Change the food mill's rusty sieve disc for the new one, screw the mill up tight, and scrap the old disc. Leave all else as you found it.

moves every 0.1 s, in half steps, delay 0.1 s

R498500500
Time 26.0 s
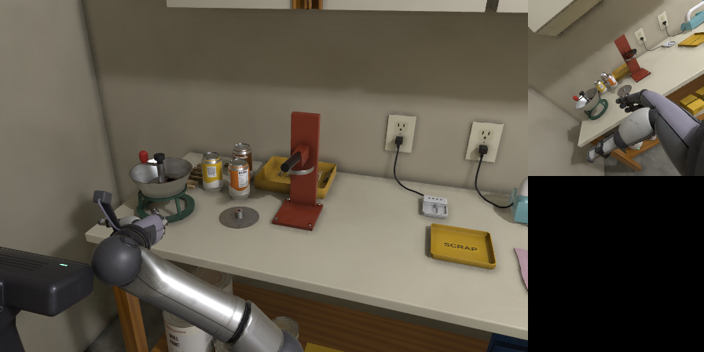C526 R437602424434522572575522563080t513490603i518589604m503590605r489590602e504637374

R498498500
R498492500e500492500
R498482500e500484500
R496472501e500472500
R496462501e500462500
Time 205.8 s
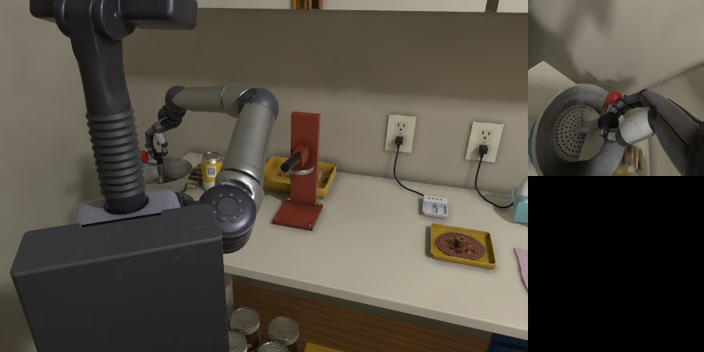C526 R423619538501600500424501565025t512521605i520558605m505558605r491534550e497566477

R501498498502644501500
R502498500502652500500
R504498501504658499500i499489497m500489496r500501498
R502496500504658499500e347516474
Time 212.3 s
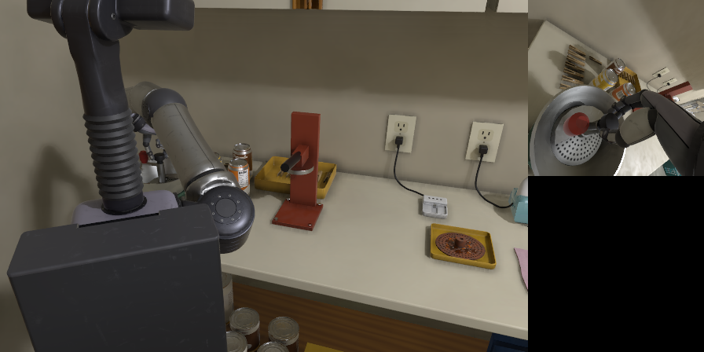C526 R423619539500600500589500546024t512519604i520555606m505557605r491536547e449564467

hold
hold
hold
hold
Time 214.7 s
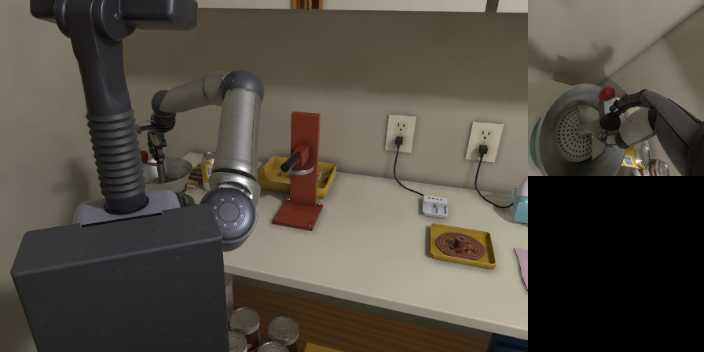C526 R423619538501600499444501583035t512515605i520563606m506564605r491534555e491557472

R502498500
hold
hold
hold
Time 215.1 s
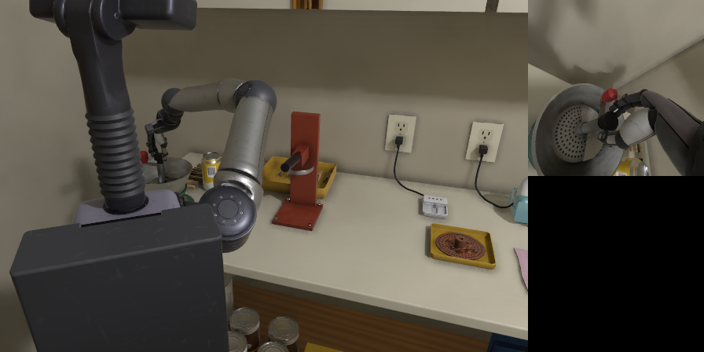C526 R423619538500600500430500572035t512515605i520563606m506563605r491534555e496562474

hold
hold
R498498499
R496500499
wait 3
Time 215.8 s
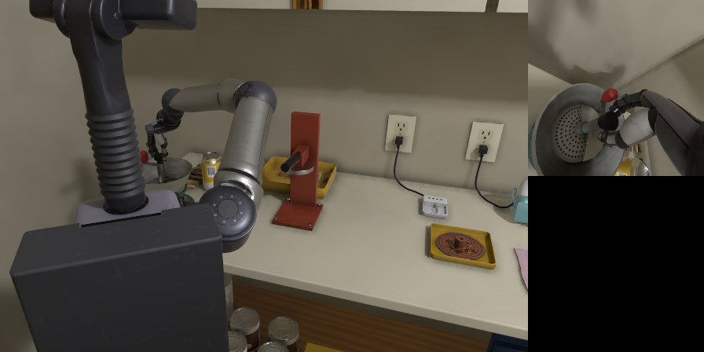C526 R423619538500600500430500572035t512515605i520563606m506563605r491534555e495562474

hold
Rt500505500i500494500m500495500
R498498499500502500500
R498498499500504500500t500505500i500493500m500494500
R498498499500514500500t500505500i500497500m500500499
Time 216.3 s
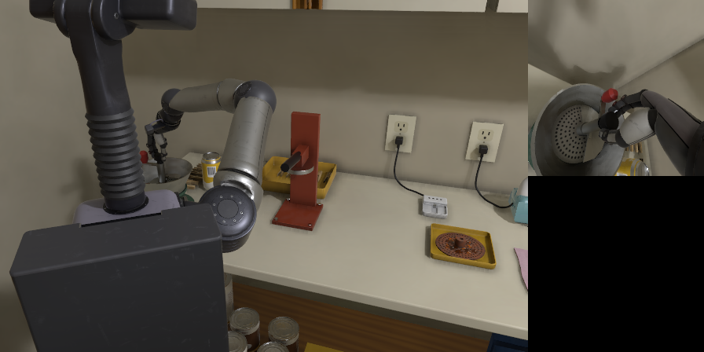C526 R423619538500600500431500572028t512519605i520559606m506560606r491534555e495562474

R500498498500538500500t501511497i499493498m499494498r500500499
R499498496500568500500t502523493i498488496m499489496r500500497
R497498497500590500500t504531487i497483494m499484494e413432456
R500496498502600500500
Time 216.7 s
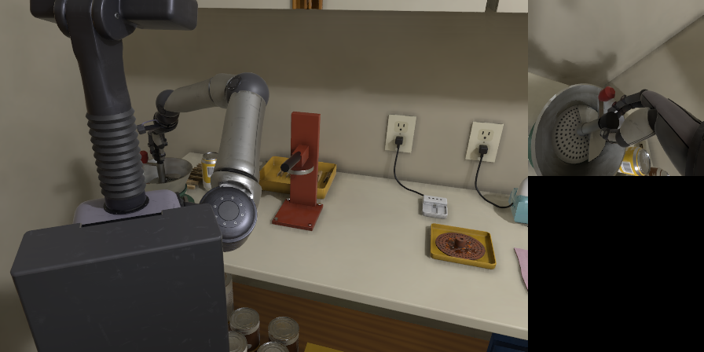C526 R423620538500600499443500582024t511521604i521557606m505558605r491534554e491557472

R500496498502604500500t505531487i497482494m500484494r500500498
R500496500502604500500t506530488r500500498
R500496500502596500500r500500498e404494477
R500496498502584500500
